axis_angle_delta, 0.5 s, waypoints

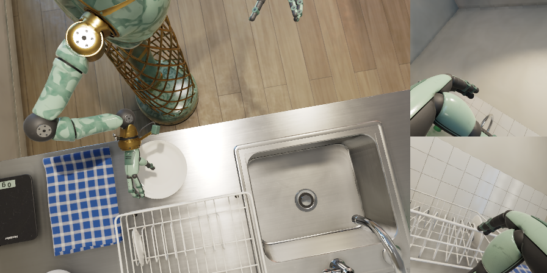R 356 -402 122, 61 -26 -75, 26 -83 50, 81, tips 12 -10 103, 18 86 105, 3 90 105. L 411 105 384, 40 -91 6, -83 -39 -39, 81, tips 13 10 103, 18 -89 104, 3 -89 105. Camera 483 -280 1006, -7 10 -99, 82 57 0

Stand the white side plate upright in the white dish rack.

right position: -8.4 7.3 -6.7; rotation: -0.54 0.40 0.74 33.7; thumb: 0.0 0.0 0.0; index: 0.0 0.3 -0.2; middle: 0.0 0.0 0.0
left position: 0.0 0.0 0.0; rotation: -0.63 -0.75 0.20 0.1
